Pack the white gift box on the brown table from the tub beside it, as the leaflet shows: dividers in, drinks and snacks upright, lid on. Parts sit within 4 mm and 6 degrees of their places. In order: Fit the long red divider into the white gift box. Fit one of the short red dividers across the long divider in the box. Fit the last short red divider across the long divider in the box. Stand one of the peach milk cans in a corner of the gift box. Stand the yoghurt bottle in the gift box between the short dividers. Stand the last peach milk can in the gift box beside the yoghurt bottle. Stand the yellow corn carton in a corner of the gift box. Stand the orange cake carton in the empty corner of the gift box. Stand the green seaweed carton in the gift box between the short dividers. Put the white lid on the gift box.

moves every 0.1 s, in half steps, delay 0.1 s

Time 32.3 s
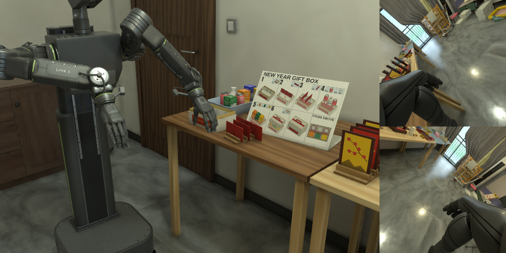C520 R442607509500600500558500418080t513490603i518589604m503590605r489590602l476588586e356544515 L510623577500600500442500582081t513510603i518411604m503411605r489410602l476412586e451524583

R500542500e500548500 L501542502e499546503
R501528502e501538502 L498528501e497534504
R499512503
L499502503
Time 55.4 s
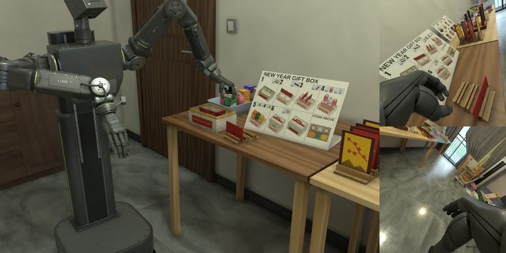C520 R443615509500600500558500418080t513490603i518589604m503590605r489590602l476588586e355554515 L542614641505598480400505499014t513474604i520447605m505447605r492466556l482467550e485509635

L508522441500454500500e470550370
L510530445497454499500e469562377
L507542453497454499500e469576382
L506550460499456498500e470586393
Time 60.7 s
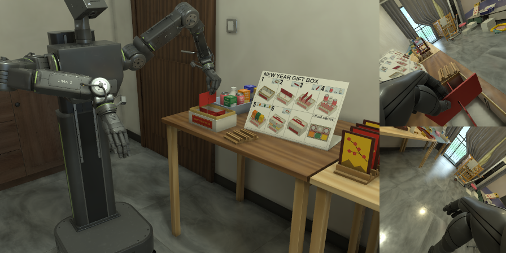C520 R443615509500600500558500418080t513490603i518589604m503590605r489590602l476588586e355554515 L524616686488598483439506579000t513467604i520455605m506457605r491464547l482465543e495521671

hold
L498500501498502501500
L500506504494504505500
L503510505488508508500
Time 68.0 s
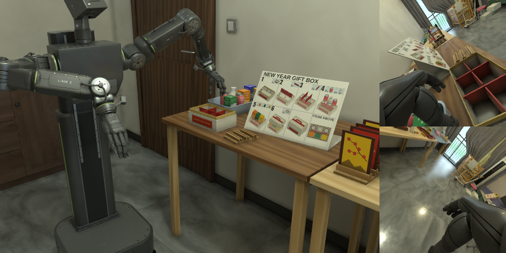C520 R443615509500600500558500418080t513490603i518589604m503590605r489590602l476588586e355554515 L533621704497599488423506563060t512497605i520424606m505424605r491466556l482467550e496529679

L553500608516456497500e517546512
L549508601515460500500
L542512584513466499500
L528512560508476498500
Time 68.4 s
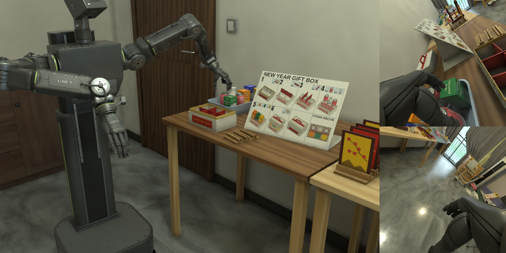C520 R443615509500600500558500418080t513490603i518589604m503590605r489590602l476588586e355554515 L542621722500600496409502542061t512498605i520424606m505424605r491466556l482467550e499536681

hold
hold
L499500503
L498500501502500499500
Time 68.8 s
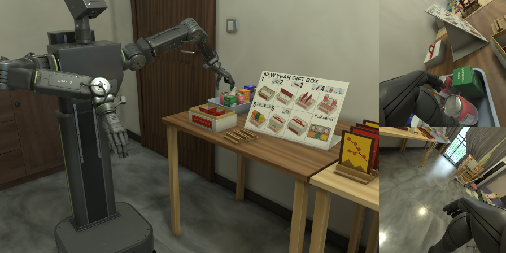C520 R443615509500600500558500418080t513490603i518589604m503590605r489590602l476588586e355554515 L546622730500600499405501532061t512498605i520424606m505424605r491466556l482467550e499540684

hold
hold
L498520501
L500542500501500502500
L501554502
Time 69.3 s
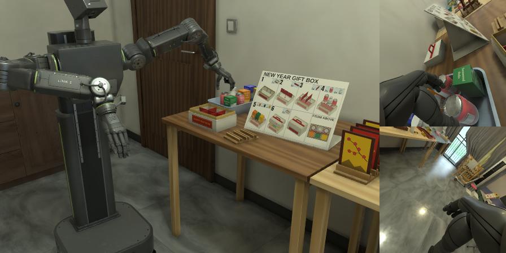C520 R443615509500600500558500418080t513490603i518589604m503590605r489590602l476588586e355554515 L546623730501600500405501532061t512498605i520424606m505424605r491466556l482467550e499540684

L501550502t500498500m500503500
L498534501t500496500i500502500m500505500
L496518500m500505500
Lt500496500i500502500m500505500
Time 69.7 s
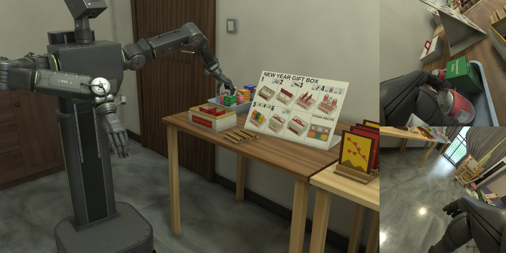C520 R443615509500600500558500418080t513490603i518589604m503590605r489590602l476588586e355554515 L546632730499600500405499532058t513496605i520425606m505427605r491466556l482467550e500545687

Lt500496500i500503500m500505500
Lm500505500
Lt500501500m500500499
Li500503500m500499500
hold
Li500503500
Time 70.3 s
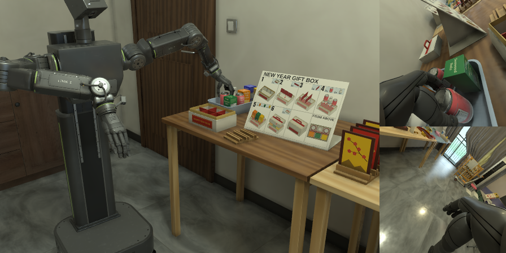C520 R443615509500600500558500418080t513490603i518589604m503590605r489590602l476588586e355554515 L546633730500600500405500532051t513494605i520430606m505430605r491466556l482467550e500546687

Li500504500
hold
Lt500498500i500500499m500501500
L498494501t500491500i499502499m500505499r500500499l500500499
L498488501t501484499i499506499m500507498r500500497l501500498
L498468501t501483498i499508499m500508498
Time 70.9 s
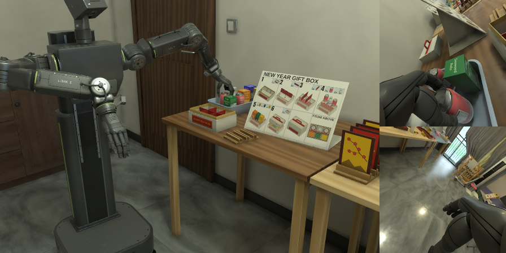C520 R443615509500600500558500418080t513490603i518589604m503590605r489590602l476588586e355554515 L546633730500600500405500532048t512492605i520432605m505431605r491466555l482467549e500546687

L497442499t501483498i499510499m500509498l501499498
L497410499m500510498r500500498l501500498
L495384498r500500498l500500498
L487376486r500500498l500500498
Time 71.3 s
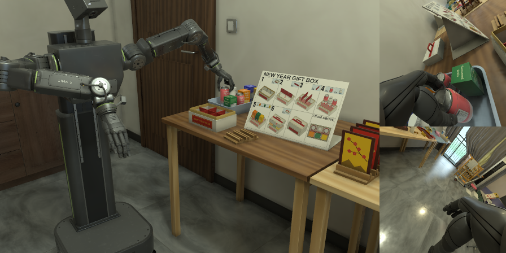C520 R443615509500600500558500418080t513490603i518589604m503590605r489590602l476588586e355554515 L546623730500600500405500532047t513491605i520432605m505432605r492466552l483467547e500541684

L478384471
L458408442m500509498r500500498l500499498
L440432420500502500500
L427458401
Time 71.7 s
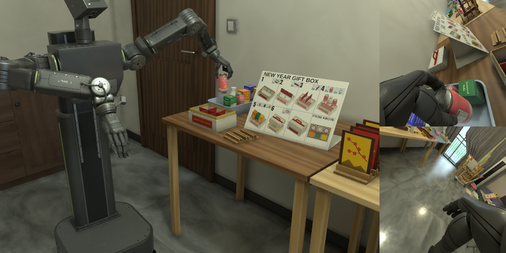C520 R443615509500600500558500418080t513490603i518589604m503590605r489590602l476588586e355554515 L542604724500600501405500532047t513492605i520433605m505432605r492466550l482466544e498529675

L421478391r500499498l500499499
L418498390
L421510393
L431516409e473464446
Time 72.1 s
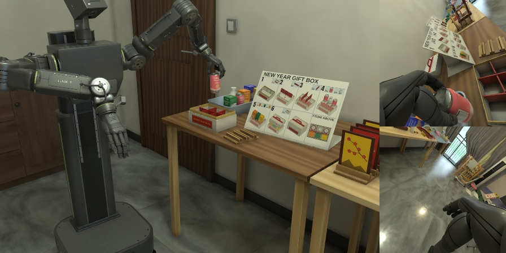C520 R443615509500600500558500418080t513490603i518589604m503590605r489590602l476588586e355554515 L530601706501600501405500532047t513492605i520433605m505432605r492465548l482465543e494516660

L446518428
L466514456
hold
hold
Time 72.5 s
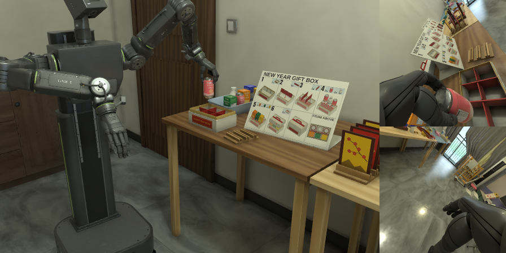C520 R443615509500600500558500418080t513490603i518589604m503590605r489590602l476588586e355553515 L522604694500600501405500532047t513492605i520433605m505432605r492465548l482465543e490511652

L496498500t499483497i500509499r500499499
hold
L496500500
L496522500498500501500
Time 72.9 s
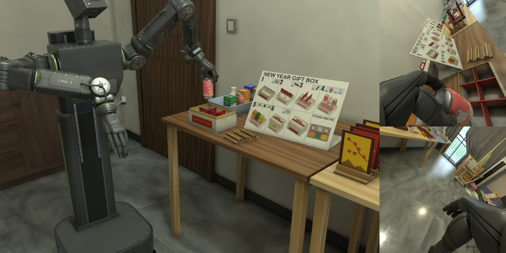C520 R443615509500600500558500418080t513490603i518589604m503590605r489590602l476588586e355553515 L522604694500600501405500533047t511492604i521433605m505432605r492464547l482465543e490511651

L496546500499500503500t502483498
L496564502
L498570501
L497576499
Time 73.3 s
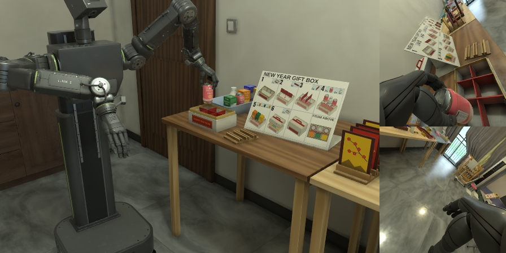C520 R443615509500600500558500418080t513490603i518589604m503590605r489590602l476588586e355553515 L521612694498600500405499533047t511492604i521433605m506432605r492464547l482465543e493514654

L496582500
L496578500
L496568502
L498550501
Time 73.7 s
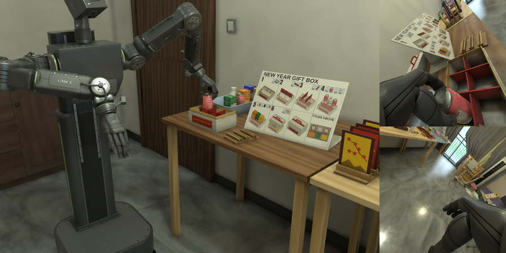C520 R443615509500600500558500418080t513490603i518589604m503590605r489590602l476588586e355554515 L521626694498600500405499533047t512492604i521433605m506432605r492464547l482465543e498522661

L497534499t502487499i499506499m500506499
L497518499t501496500i500502500m500502500
L497508499t500501500i500499500m500499500
Lt499501500i500499500m500499500
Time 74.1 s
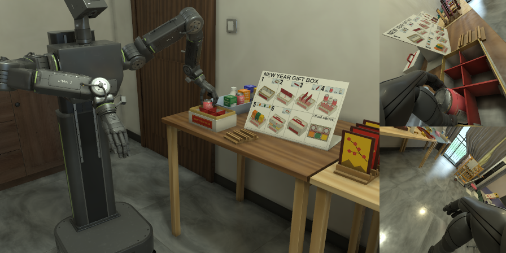C520 R443615509500600500558500418080t513490603i518589604m503590605r489590602l476588586e355554515 L521633694499600500406499533048t512493604i521432605m506432605r492464547l482465543e500527665

Lt499501500i500498500m500498500
Lt499502500i500497500m500497500
Lt500505500i500493500m500494500r500501501l500500501
Lt501505500m500494500r500502503l500501503
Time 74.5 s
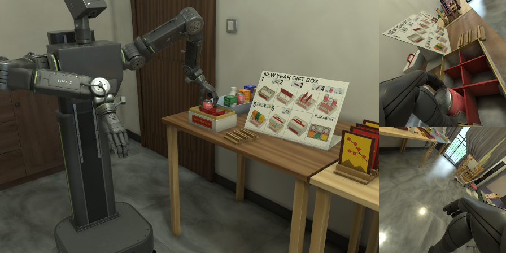C520 R443615509500600500558500418080t513490603i518589604m503590605r489590602l476588586e355554515 L521633694499600500405499533053t512495604i521430605m506429605r492464547l482465543e500527665

Lt501502500i499495500r500501505
L496496502i499498500l501501504
L496476502t500499500r500500502l501501503
L498450501500498500500t500497500i500503500m500502500r500500504l500501504
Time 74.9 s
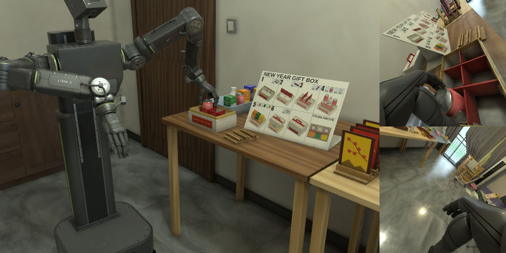C520 R443615509500600500558500418080t513490603i518589604m503590605r489590602l476588586e355554515 L521633694499600500405499533062t512498604i520424605m506424605r492466552l482467547e500527665

L504424509500488500500t500494500i500505500m500505500
L513408523499476498500t500494500i500505500
L528414546499464498500t500494500i500505500m500505500r500500501
L542428566500458500500t500495500i500505500m500505500
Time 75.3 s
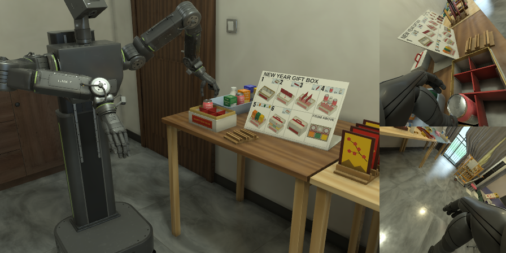C520 R443615509500600500558500418080t513490603i518589604m503590605r489590602l476588586e355554515 L523620696499600500403499524052t512493604i520429605m506428605r492466555l482467550e497520660

L558448586500454500500t500497500i500501500m500501500e495496504
L564462598500452500500t501492500i500504500m500504500r500500499l501500499
L570472607501452497500t500501500i500501500m500501500r499500500l501500500
L571480610501452497500t500495500i500504500m500504500r500500499l500500499
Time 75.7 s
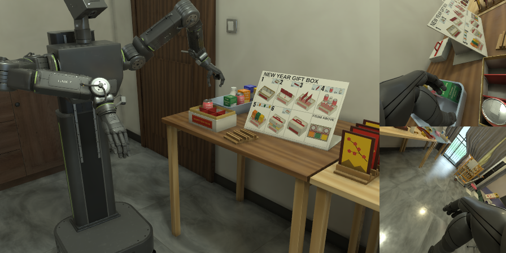C520 R443615509500600500558500418080t513490603i518589604m503590605r489590602l476588586e355554515 L532611711498600499400498498041t513487604i520433605m506432605r492466555l482467550e495519660

L574490611504452498500t500501500i499500500m500501500r500500501l500499500
L575498613502450499500i500499500l500499500
L575506613504450498500t500502500i500499500m500499500l500500501
L574512611503452496500
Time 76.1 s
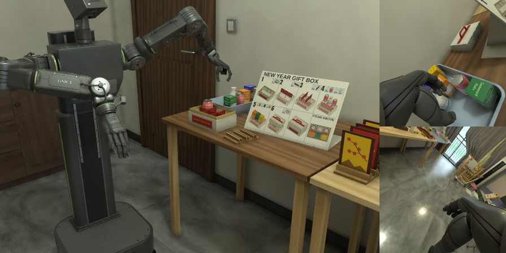C520 R443615509500600500558500418080t513490603i518589604m503590605r489590602l476588586e355554515 L545610730498600499405498469041t513487604i520433605m506434605r492466556l482467550e499526666

L570522608503452496500
L565530602503452496500
L551538582503458496500
L539538559503466496500
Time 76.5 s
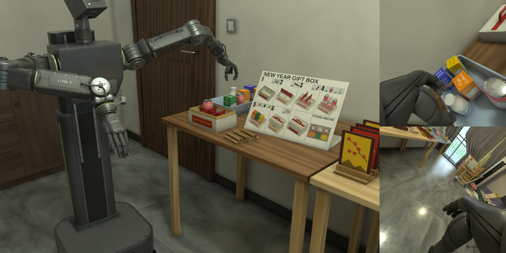C520 R443615509500600500558500418080t513490603i518589604m503590605r489590602l476588586e355554515 L557614748499600499417498444042t513488604i520433605m506433605r492466556l482467551e503541676

L521526535
L506514517502490499500
hold
hold
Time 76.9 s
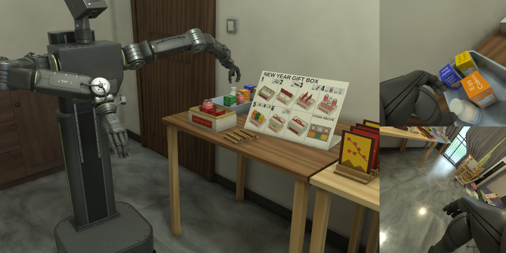C520 R443615509500600500558500418080t513490603i518589604m503590605r489590602l476588586e355554515 L561618754500600500425500434042t513488604i520433605m506433605r492466556l482467551e504551681

hold
L498522501
L500542500499500498500
L500554500
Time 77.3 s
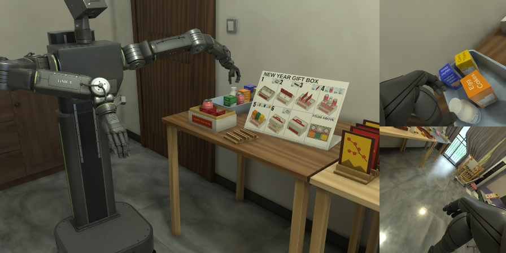C520 R443615509500600500558500418080t513490603i518589604m503590605r489590602l476588586e355554515 L561619754500600500425500434042t513488604i520433605m506433605r492466556l482467551e504552682

L497550499t500497500i500503500m500503500
L496534500t500495500i500505500m500505500
L497516499t500495500i500505500m500505500
L497504499t500496500i500505500m500505500
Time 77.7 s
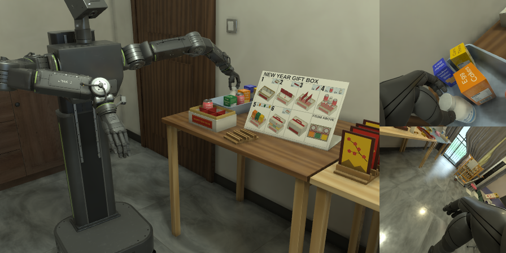C520 R443615509500600500558500418080t513490603i518589604m503590605r489590602l476588586e355554515 L561628754500600500425500434035t513485604i520437605m506437605r492466556l482467551e503555684

Lt500496500i500505500m500505500
Lt500496500i500505500m500505500
Lt500501500i500505500m500505500
Lt500498500i500501500m500501500
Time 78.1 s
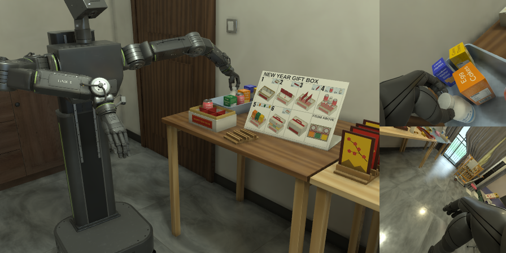C520 R443615509500600500558500418080t513490603i518589604m503590605r489590602l476588586e355554515 L561629754500600500425500434028t513482605i520442606m506442606r492466556l482467551e503556684

Lt500493499i500502500m500502499r500500498l501500498
Lt501488498i499502499m500503499
Li499503499m500504498r500500497
L496494502t501490498i499505499m499506498l501500498
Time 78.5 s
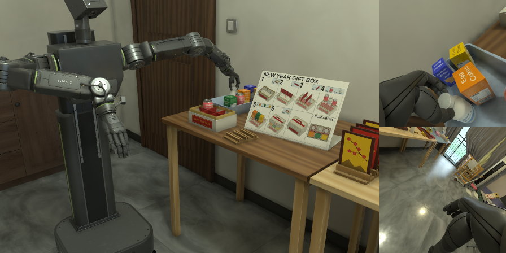C520 R443615509500600500558500418080t513490603i518589604m503590605r489590602l476588586e355554515 L561629754500600500425500434026t513481605i520442606m506442606r492466554l482467549e503556684

L496486502i500506499r500500498
L498464501t500490498r500500498l500500498
L497438499r500500498l500500498
L497404499
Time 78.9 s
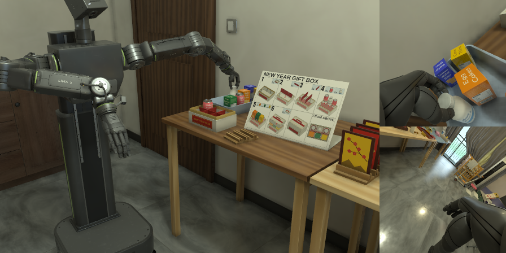C520 R443615509500600500558500418080t513490603i518589604m503590605r489590602l476588586e355554515 L561626754500600500425500434025t513481605i520443606m505443605r492466552l483467547e503555684

L495380498r500500498l500500498
L496368497500502500500
L493374490500506500500
L480396463500516500500r500499498l500499499
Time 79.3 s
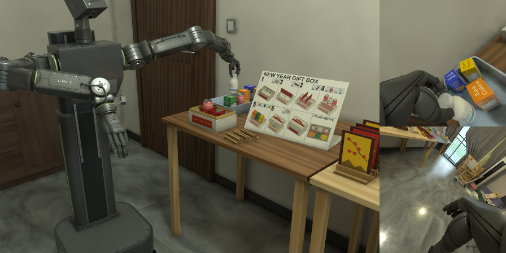C520 R443615509500600500558500418080t513490603i518589604m503590605r489590602l476588586e355554515 L561606754500600500424500435025t513481605i520443606m505442605r492466550l482467545e504548679

L467422429500524500500
L452448397500530500500e486404409
R497500499 L445470378500530500500e476404401
L441488369501528502500r499499499l500499499
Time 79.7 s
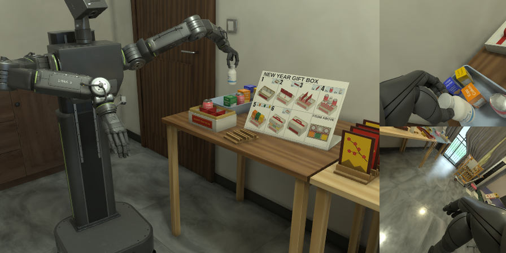C520 R443615509500600500558500418080t513490603i518589604m503590605r489590602l476588586e355554515 L556593741501600500416501446025t513481605i520443606m505442605r492465548l482466544e503535668

L440500367499528503500
L440508367499526503500
L440512367499526503500
L440516367499526503500
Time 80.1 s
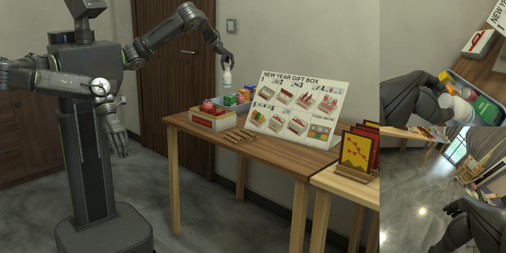C520 R443615509500600500558500418080t513490603i518589604m503590605r489590602l476588586e355554515 L547593719501600501409501459025t513481605i520443606m505442605r491465547l482465543e498521652

L440518367499526503500
L441522369499524503500
L443524372499522503500
L449524391499520503500
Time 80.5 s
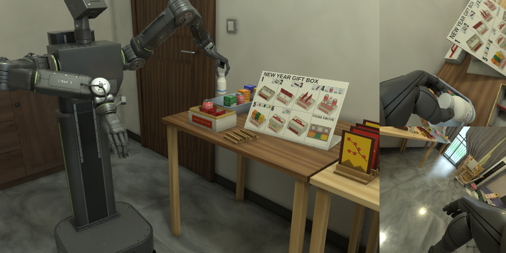C520 R443615509500600500558500418080t513490603i518589604m503590605r489590602l476588586e355554515 L538596696501600501404501473025t513481605i520443606m505442605r491465547l482465543e490514637

L458520416498516501500
L474514448e481492474
Le491494491
hold
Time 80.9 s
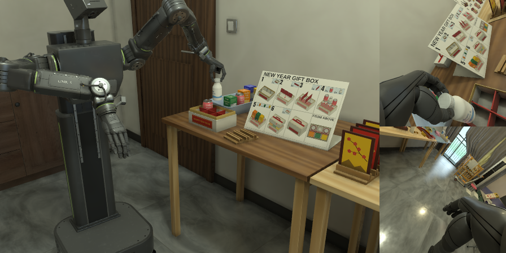C520 R443615509500600500558500418080t513490603i518589604m503590605r489590602l476588586e356554515 L532599682501600501402501481025t513481605i520443606m505442605r491465547l482465543e485512626

hold
L496498502499500503500
hold
hold
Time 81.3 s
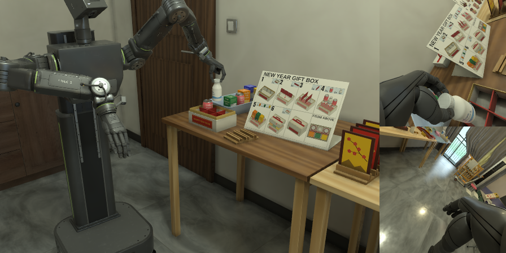C520 R443615509500600500558500418080t513490603i518589604m503590605r489590602l476588586e356554515 L532600682500600500402500481025t512481605i520443606m505442605r491465547l482465543e485512627

hold
L497516499497500499500
L497536499496500500500
L497558499
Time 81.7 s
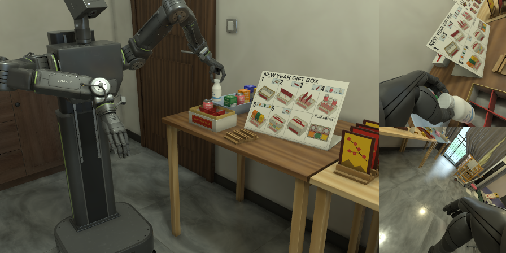C520 R443615509500600500558500418080t513490603i518589604m503590605r489590602l476588586e356554515 L532601682500600499402500481025t512481605i520443606m505442605r491465547l482465543e485512627

L498572501
L498582501
L498588501
L498584501
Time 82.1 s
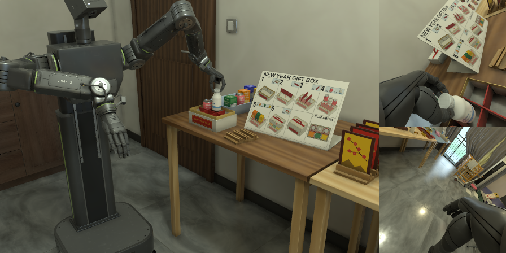C520 R443615509500600500558500418080t513490603i518589604m503590605r489590602l476588586e356554515 L532614682500600498402499481025t512481605i520443606m505442605r491465547l482465543e492519629

L496576502
L496558502
L496542500t501492499i499504499m501504499
L496522500t500497500i500501500m500501500
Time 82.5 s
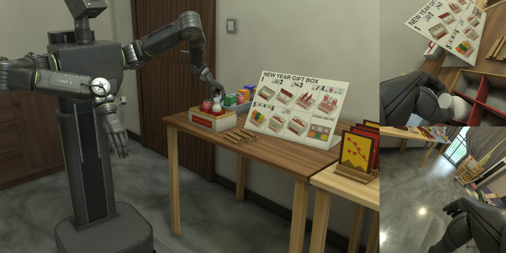C520 R443615509500600500558500418080t513490603i518589604m503590605r489590602l476588586e355553515 L532627682500600498402499481025t512481605i520443606m505442605r491465547l482465543e499530630

L496510500t500501500i500499500m500499500
Lt500501500i500498500m499499500
L498502501t500502500i500498500m500498500
Lt500502500i500498500m500497500
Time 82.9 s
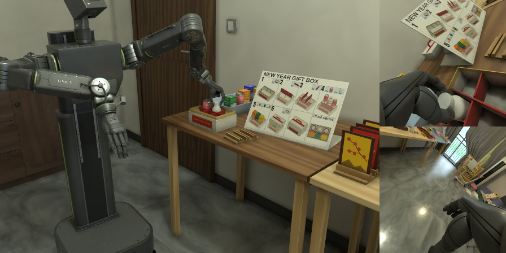C520 R443615509500600500558500418080t513490603i518589604m503590605r489590602l476588586e355553515 L532629681500600498402499481029t512483605i520442606m505441606r491465547l482465543e501532631

Lt500505500i500493500m500494500r500500501l500500501
Lr500501504l500501503
Lt500503500m500496500r500501503l500501502
L498490501500502500500r500501506l501501504
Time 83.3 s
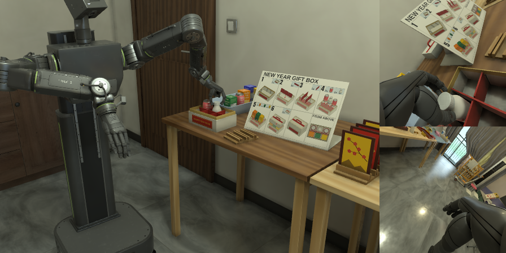C520 R443615509500600500558500418080t513490603i518589604m503590605r489590602l476588586e356554515 L532629682500600498402499481039t512487605i520435606m505435606r491465550l481466545e501532631

L503468505500506500500l500500503
L513446518499514498500t500502500i499497500m500497500
L537436547501524497500t500508500i499492500m500492500r500500502l500500501
L560444576502534499500t500510500i500490500m500490500l501500501e509484575
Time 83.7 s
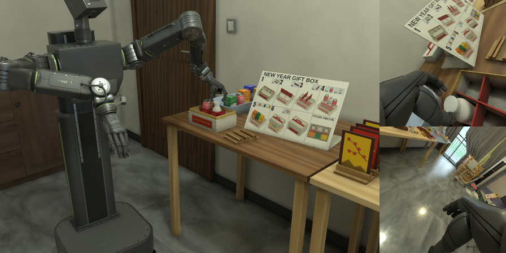C520 R443615509500600500558500418080t513490603i518589604m503590605r489590602l476588586e356553515 L534624683500600498401500486043t512488605i520433606m505433606r491466555l481466548e500530632

L578462596502538499500e523510597
L583482607502538499500
L587496610502534499500l500501501
L587506610502534499500
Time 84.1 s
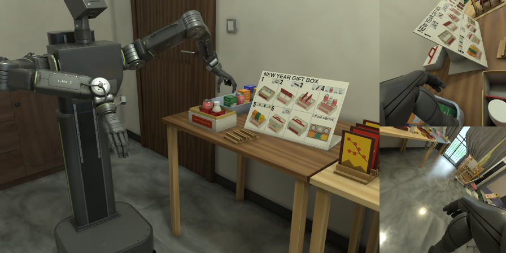C520 R443615509500600500558500418080t513490603i518589604m503590605r489590602l476588586e355554515 L547618699499600498400500508061t512497605i520424606m505424606r491466555l482466549e503530646

L588514607501532497500
L580520601503530496500
L568522585503524496500
L550520565503518496500
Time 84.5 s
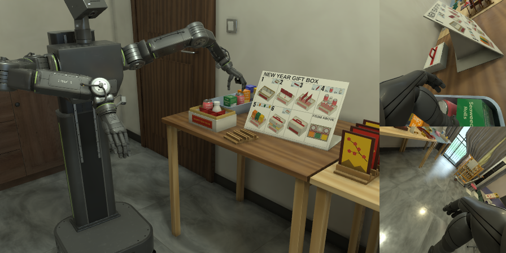C520 R443615509500600500558500418080t513490603i518589604m503590605r489590602l476588586e355554515 L561620718498600499404499527061t512498605i520424606m505424606r491466556l482467550e506543667

L529510537
L512504516500504496500
hold
hold
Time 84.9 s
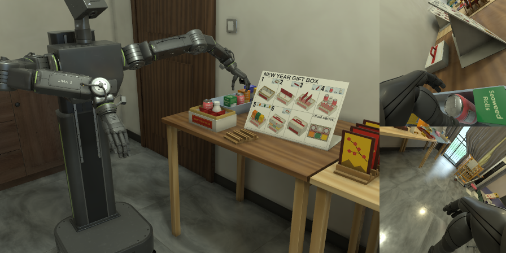C520 R443615509500600500558500418080t513490603i518589604m503590605r489590602l476588586e355554515 L566623724499600500406499533061t512498605i520424606m505424606r491466556l482467550e505552679

hold
L497522499
L497544499
L496554500
